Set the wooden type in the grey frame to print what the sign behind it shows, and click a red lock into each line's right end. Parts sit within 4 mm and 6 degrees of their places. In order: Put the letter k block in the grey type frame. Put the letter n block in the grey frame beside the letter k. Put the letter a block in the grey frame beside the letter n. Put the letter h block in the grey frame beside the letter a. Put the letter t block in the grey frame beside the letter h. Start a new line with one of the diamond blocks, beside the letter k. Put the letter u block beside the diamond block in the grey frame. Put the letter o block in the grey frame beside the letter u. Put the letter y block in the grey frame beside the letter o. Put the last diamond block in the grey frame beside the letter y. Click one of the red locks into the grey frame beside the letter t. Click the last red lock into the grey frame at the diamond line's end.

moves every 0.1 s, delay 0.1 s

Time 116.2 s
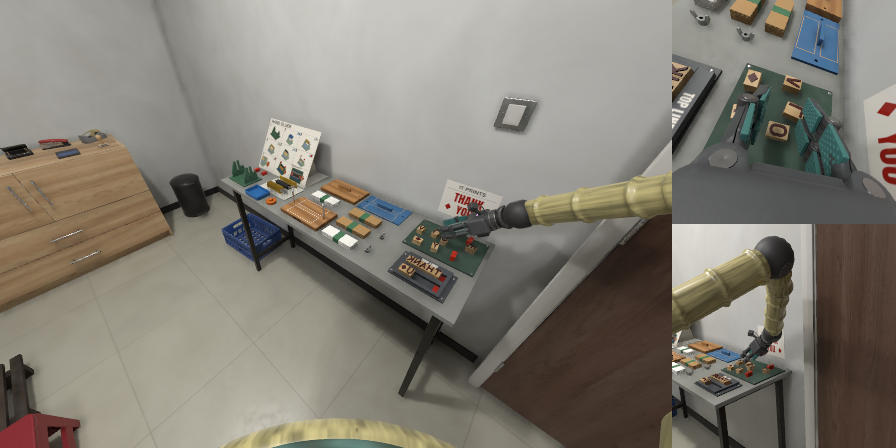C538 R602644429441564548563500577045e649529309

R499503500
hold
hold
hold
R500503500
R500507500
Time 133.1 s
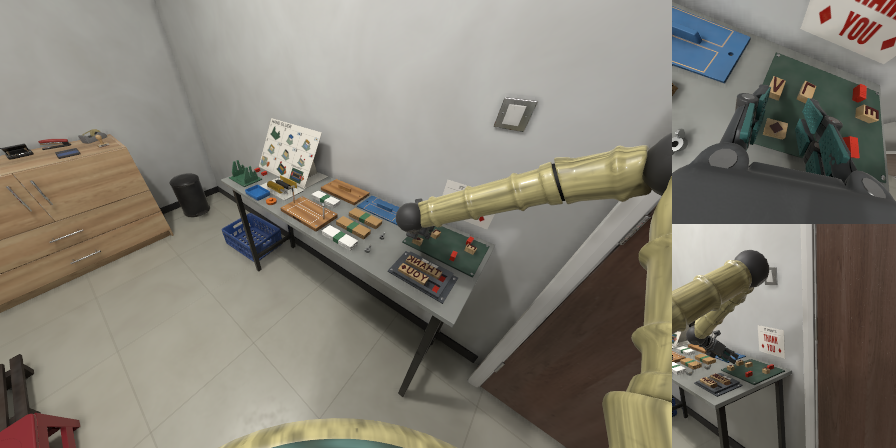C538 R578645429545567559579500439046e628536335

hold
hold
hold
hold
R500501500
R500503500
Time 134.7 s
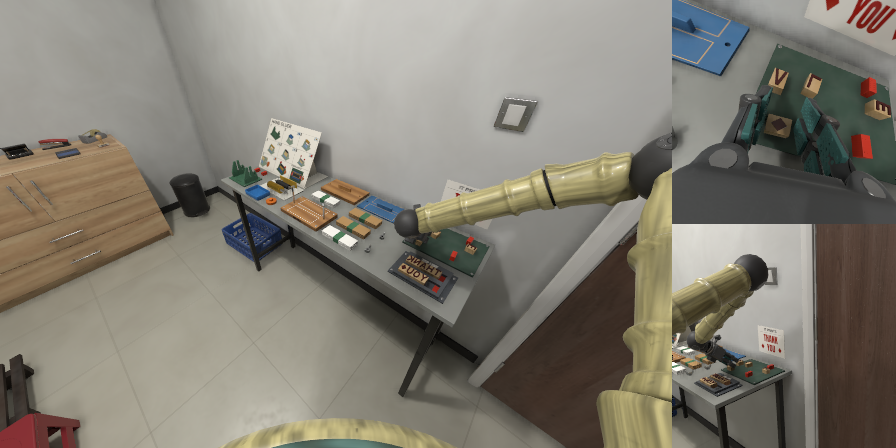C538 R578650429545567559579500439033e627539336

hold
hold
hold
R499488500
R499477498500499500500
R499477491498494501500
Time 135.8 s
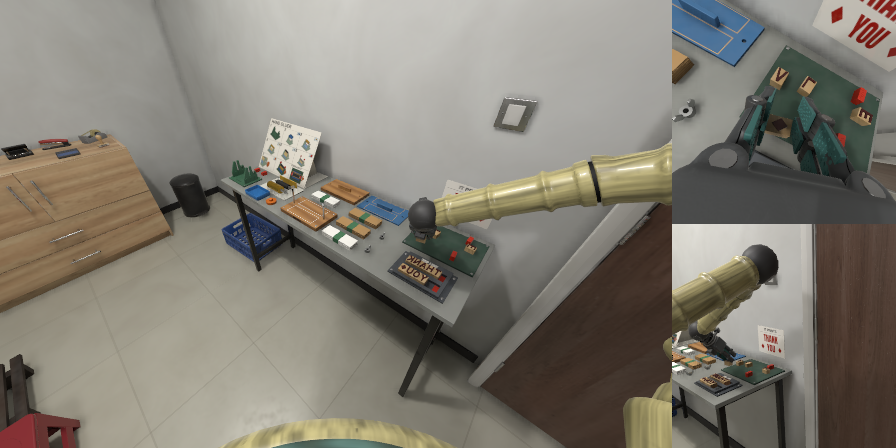C538 R577641422531574560590498456032e638533324

R497498483493483501500
R497498482494483500500
R497498482495482500500
R497499481495482499500
R497499481496482499500
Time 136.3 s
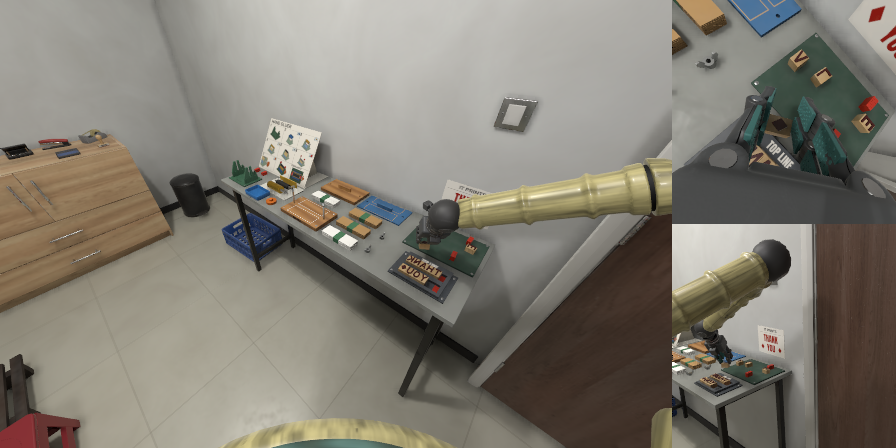C538 R576640413511581558599496488032e647531312

R496500480498481499500
R496499480500481499500
R497500479501482499500
R497500479502482499500
R497500479503482499500
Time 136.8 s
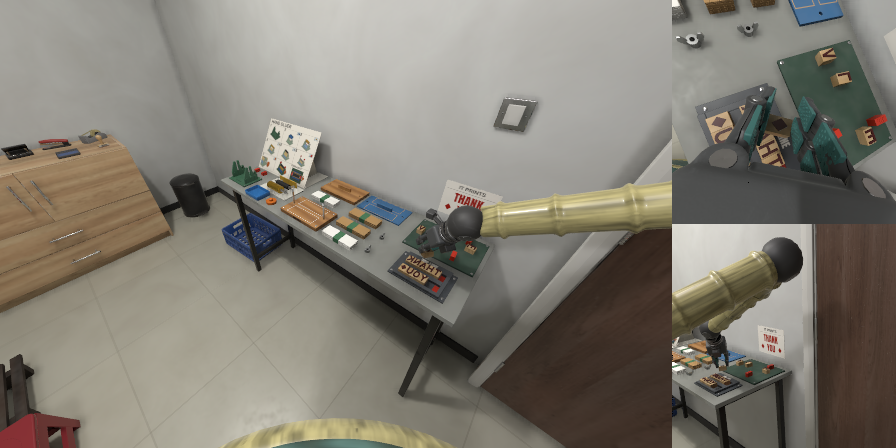C538 R574640402493582557597493522032e655531301

R497500478505482500500
R498500478506482501500
R498501477506482502500
R498501478506483503500
R498502478506483503500
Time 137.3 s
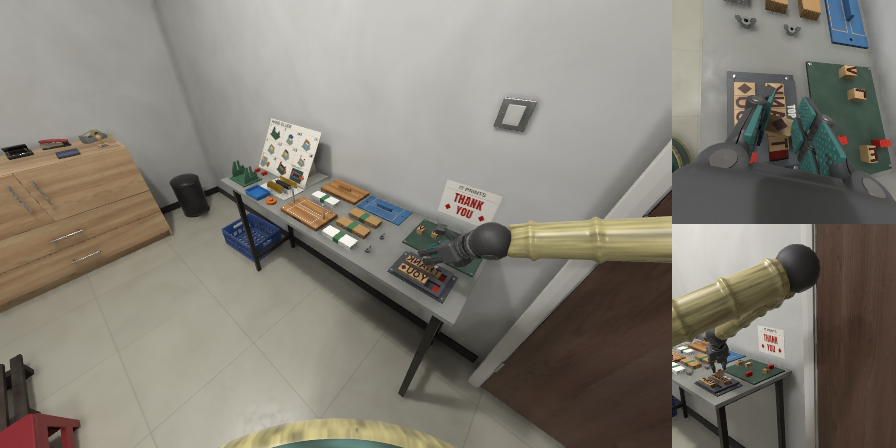C538 R573640390473576558584490553032e666537286

R499502478506484503500
R499503479506486504500
R499504481504489504500
R499505486502493502500
R499506490501496501500
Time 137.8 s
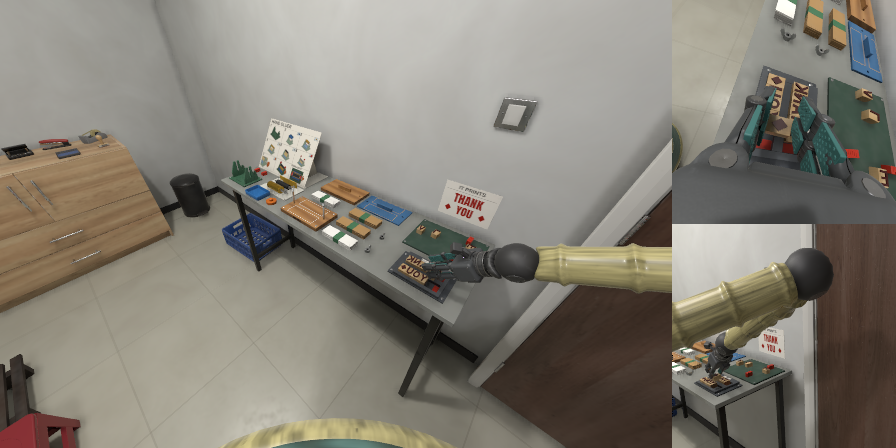C538 R572642379452567556568488572032e671539273

R499506495
R500506498
hold
hold
hold
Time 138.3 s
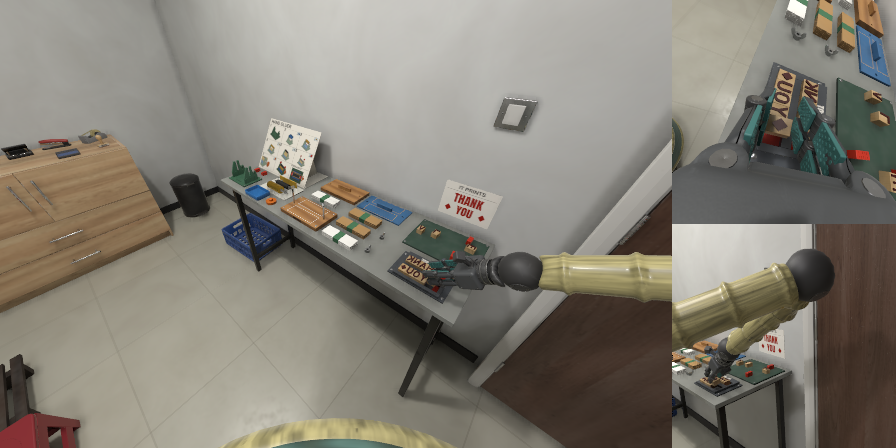C538 R572645376449566555565488575032e672540272

hold
hold
R499504500
R498507500
R499508500
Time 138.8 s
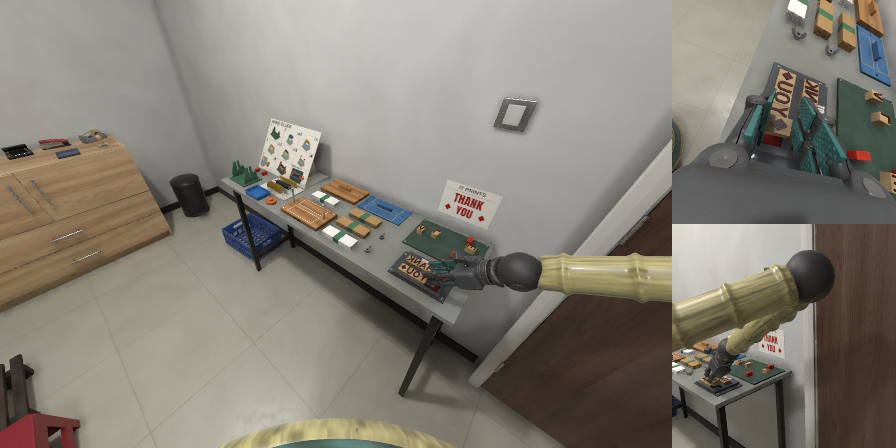C538 R572645376449566555565488575032e672541272

R499506500
R498504499
R497503498
R499503500497499503500
R500505503493499506500
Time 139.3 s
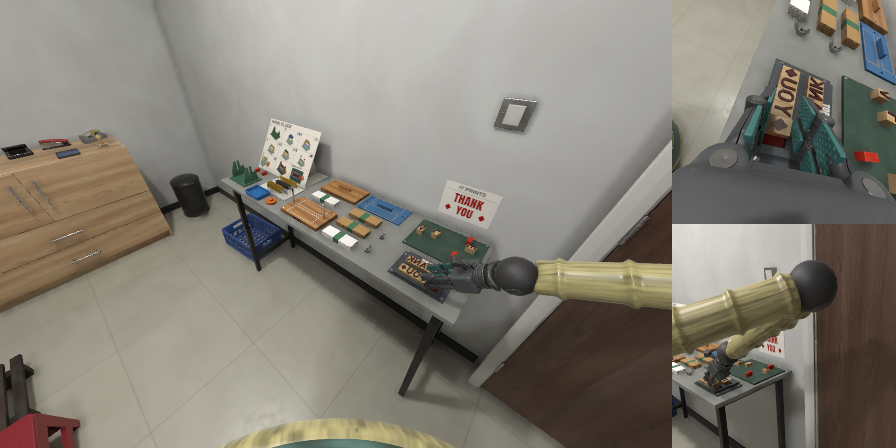C538 R572648376449566555565489575032e673546272

R499506505493500505500
R497503505495501503500
R499501502
hold
hold
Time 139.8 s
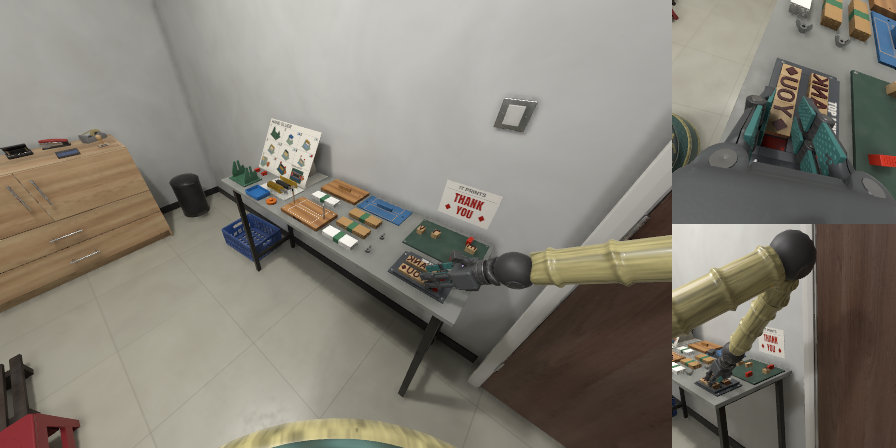C538 R572650378444567549566500575032e663529285

hold
hold
R499499500500500500510
R499500500500500500508
hold
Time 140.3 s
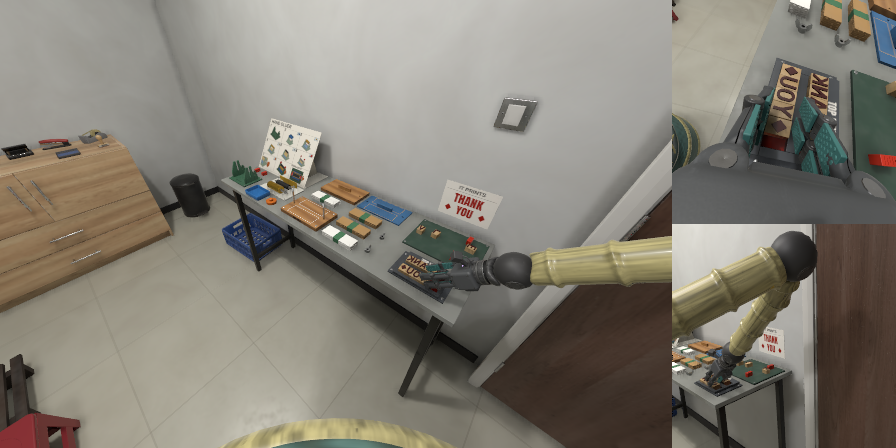C538 R572650378444567549566500575043e663529285

hold
hold
hold
hold
hold
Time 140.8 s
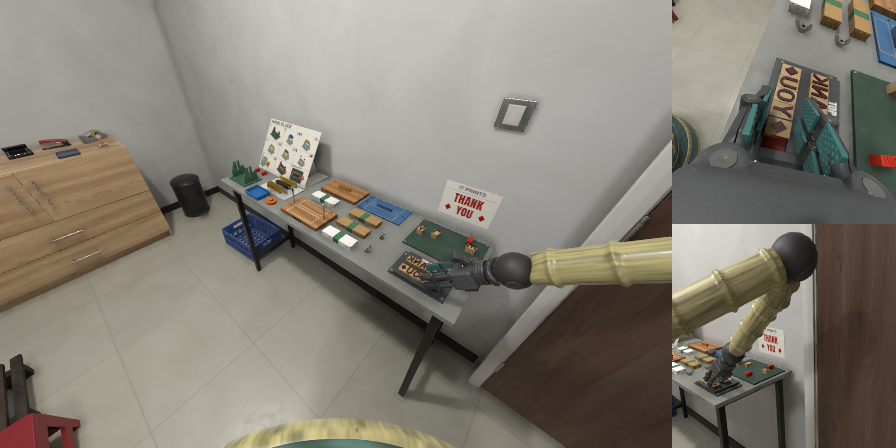C538 R572650378444567549566500575041e663530284

hold
R500491500
R502482502
R511480512e471456511
R522484522e461452521
R532491530499500499500e456456528
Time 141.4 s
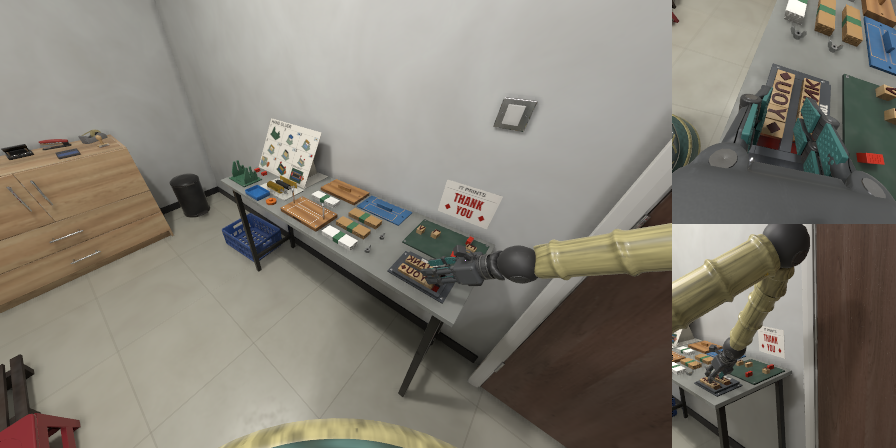C538 R574645380444567549566500575041e657518287

R537494535499501499500
R538496536499501499500
R538497536499501498500
R538499536499501498500
R538499536499502498500
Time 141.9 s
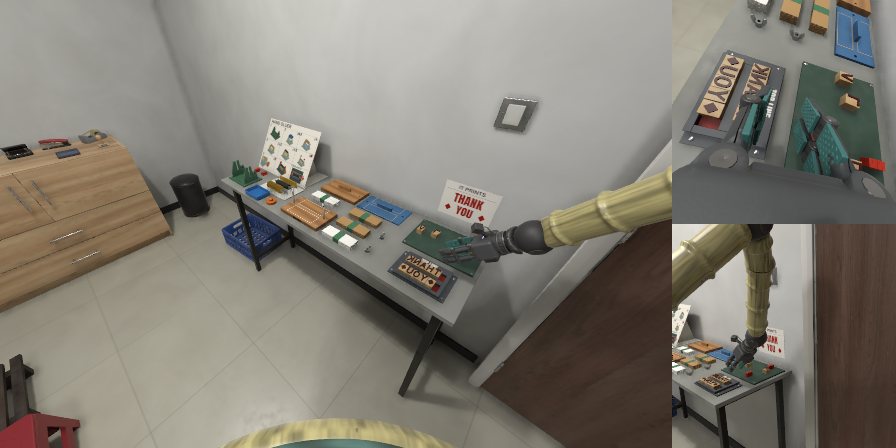C538 R593641398446569548566500575041e636503302

R539500536
R538500536499501498500
R538502535
R537502535500502498500
R532504530500502499500
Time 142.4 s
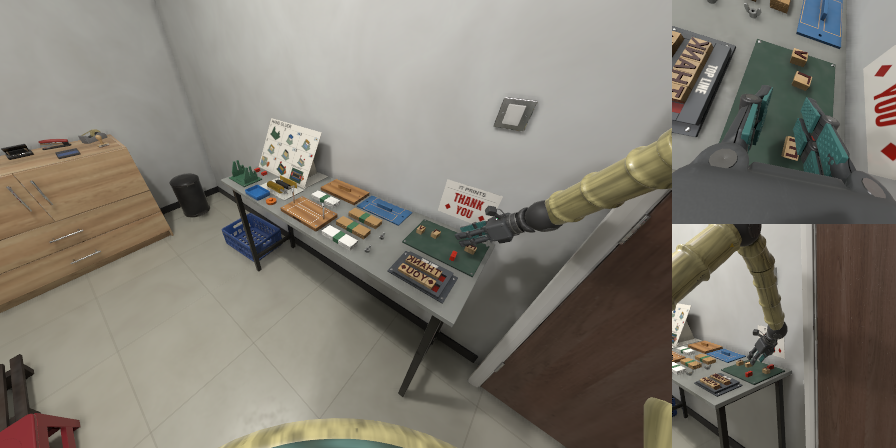C538 R615641418448572547567500574041e626506316

R526504524
R517505517500501499500
R510505510
R504504504
R501504501
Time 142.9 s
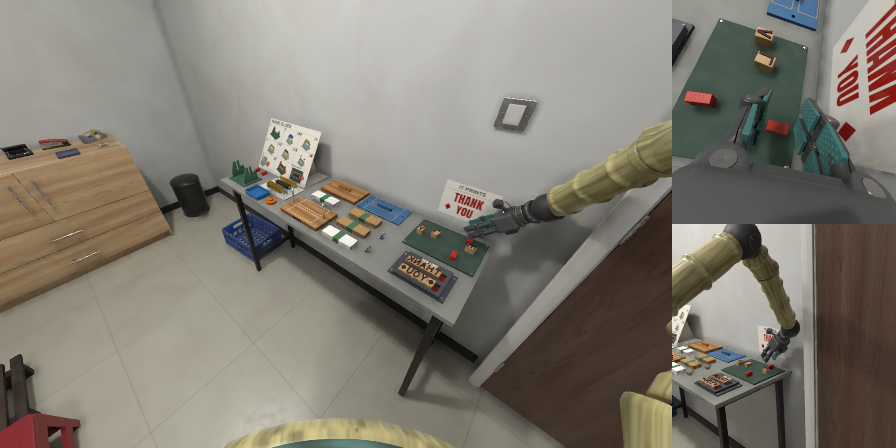C538 R627644429450573547568500573041e625515325

hold
R499501499
hold
hold
hold
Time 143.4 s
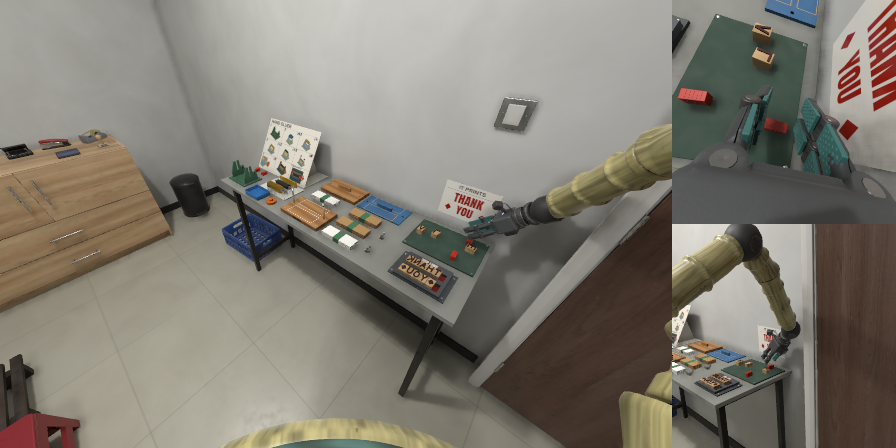C538 R627645429450573547569500573041e625516325

hold
R500503499
R500505498
R500505498500501500500
R500504499
R499506500
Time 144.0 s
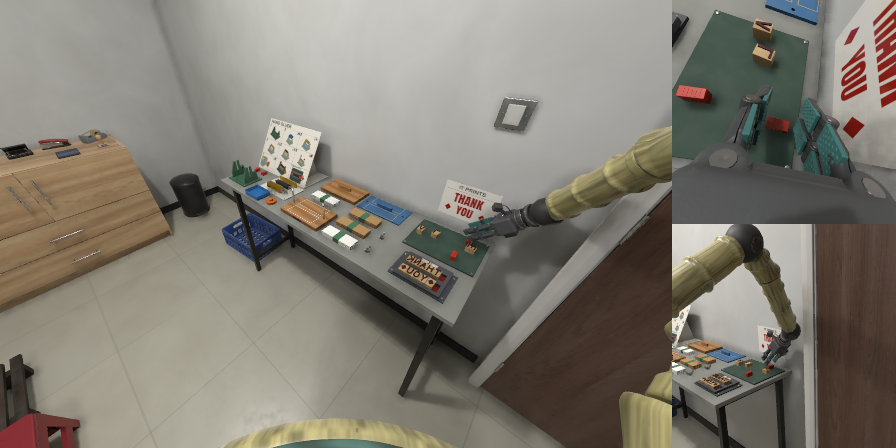C538 R628647429450573548569500572041e626517325

R499508500
R500506500
R500503500
hold
hold
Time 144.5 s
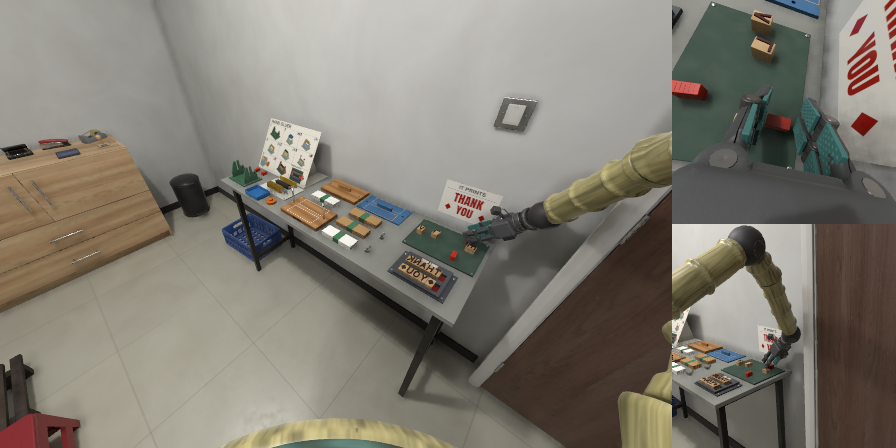C538 R628651429451572548569500572041e627519326

R499499499500500500482
Re497499502
hold
hold
hold
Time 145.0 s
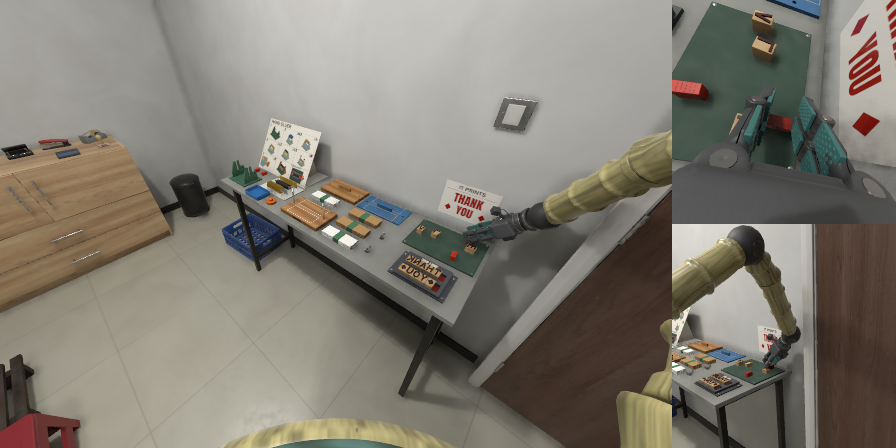C538 R628651429450572548569500572033e626519326

hold
R499488500
R497477498
R488474487501499499500
R477480475
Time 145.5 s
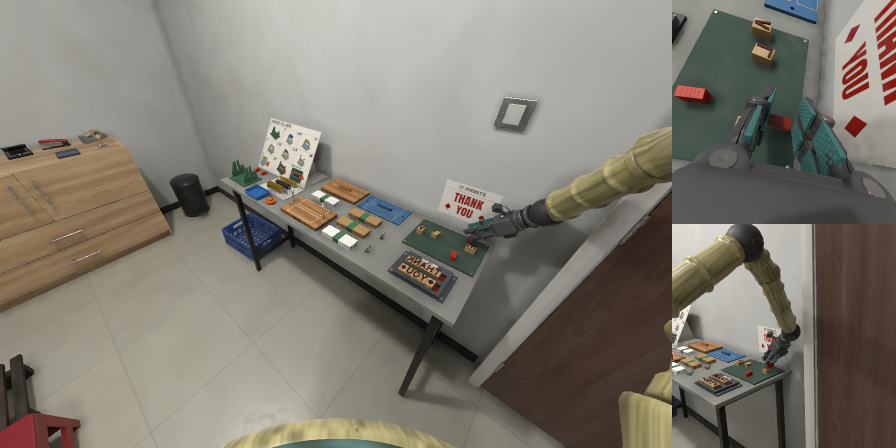C538 R627646429450572548570500572033e625516324

R470487468501499498500
R466493464502499498500
R464496462502498498500
R464497460502498498500
R464498461502498498500
